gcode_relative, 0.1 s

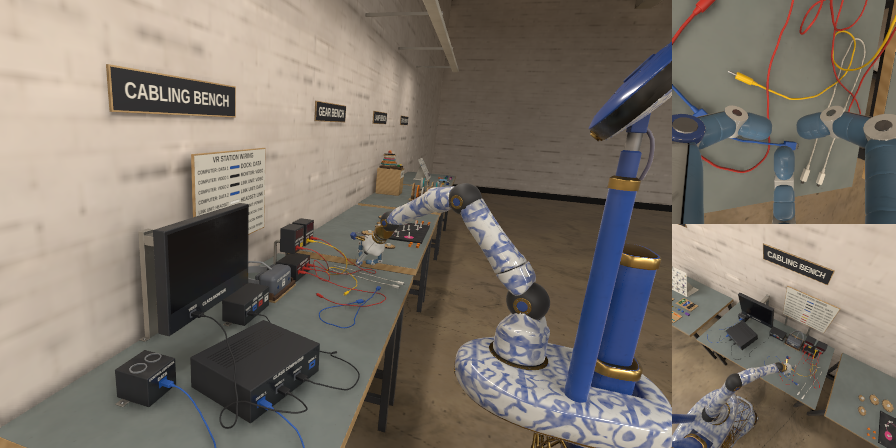R 627 -345 155, 46 -37 -81, -30 -92 25, 24, tips 0 -20 132, 17 10 133, -17 10 133. Base. Camera 266 1195 702, 29 -93 -24, -95 -31 6

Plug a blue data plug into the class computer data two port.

G91 G1 X-6.4 Y-5.8 Z-7.8 A0.2 B0.4 C-4.1 S23.5
